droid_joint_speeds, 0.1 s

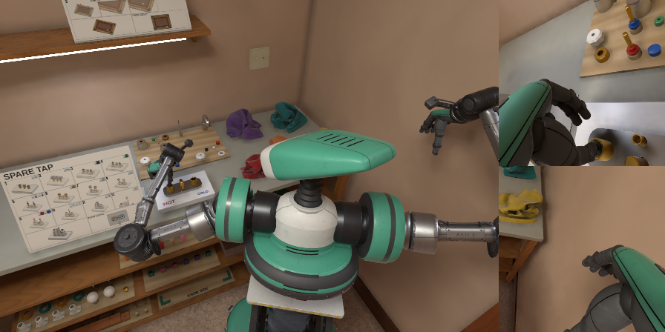R joints 52 108 11 112 113 -97 25, 329 -371 388, 0 0 -100, 100 0 0, 96, tips 15 -12 123, 21 106 124, 4 106 125, -13 107 122, -28 104 102. L joints 129 123 -106 130 49 -96 68, 309 556 89, -1 -1 -100, -39 -92 1, 30, tips 14 -24 124, 23 -69 125, 7 -68 125, -10 -40 66, -21 -39 60. Torso joints 210. Base. Camera -492 74 920, 75 12 -66, 16 -99 0

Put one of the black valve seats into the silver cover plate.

[0.07, -0.03, -0.02, 0.02, 0.00, -0.04, 0.01, 0.00, 0.000, 0.000, 0.000, 0.000, 0.000, 0.000, 0.000, 0.000, 0.000, 0.000, 0.000, 0.000, 0.000, 0.000, 0.000, 0.01, 0.03, 0.09, 0.01, 0.05, -0.05, -0.06, 0.72, 0.000, 0.000, 0.000, 0.000, 0.000, 0.000, 0.000, 0.000, 0.000, 0.000, 0.000, 0.000, 0.000, 0.000, 0.000, 0.000, 0.001, -0.001, -0.01]
